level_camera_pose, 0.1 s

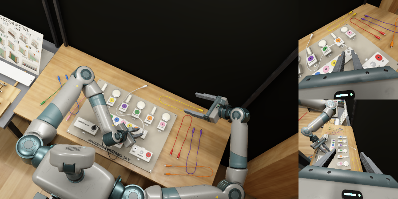R 362 1363 627, -67 58 47, 57 0 82, 100. L 118 1672 569, 58 71 39, 55 0 -83, 26. Base. Camera 1751, 10 90 42, 99 -11 0
R591841407433558547557500582100 L530918392558571539555500417026 B500500500

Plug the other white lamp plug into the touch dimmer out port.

R590841407 L526907393557579521533501406026
